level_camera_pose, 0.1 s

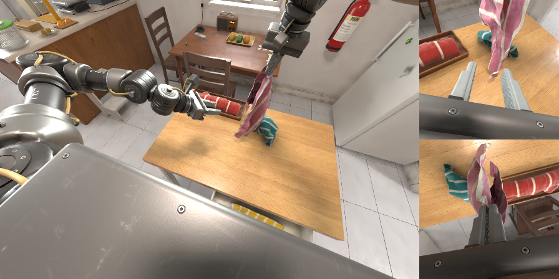R 209 279 464, -6 99 13, -93 -10 36, 2. L 21 411 414, 77 52 36, 41 2 -91, 38. Base. Camera 1520, 0 84 54, 100 0 0
R552570366494599513407490536002 L505603353577552536541502409038 B500500500

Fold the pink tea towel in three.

R552570366494599513407490536001 L511602354577549540546501411038
